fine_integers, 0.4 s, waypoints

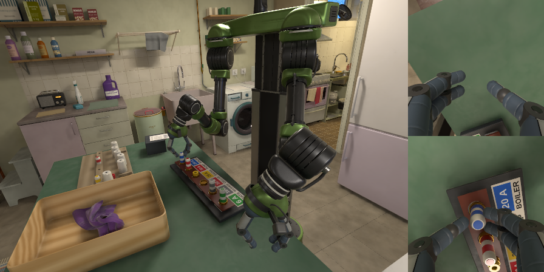R 465 -101 87, -2 -1 -100, -95 33 2, 20, tips 0 -19 145, 12 18 146, -12 18 146. L 598 471 113, 0 0 -100, 77 -63 0, 30, tips 0 24 145, 12 -23 147, -12 -23 147. Base. Camera 902 685 529, -55 -74 -38, -78 62 -7
46458,-10061,8655,18091,-25376,-48,1955,0,-1862,14504,1152,1820,14611,-1151,1786,14600,59844,47121,11342,28393,13428,-11,3005,0,2406,14528,1152,-2308,14684,-1152,-2308,14684,0,0,0

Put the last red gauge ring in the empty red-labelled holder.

50538,-12178,13637,17974,-25459,-48,2578,0,-2157,14506,1152,2006,14614,-1152,2090,14602,59839,47119,11346,28405,13434,-1,3003,0,2444,14615,1152,-2343,14693,-1152,-2343,14693,1,-9,0
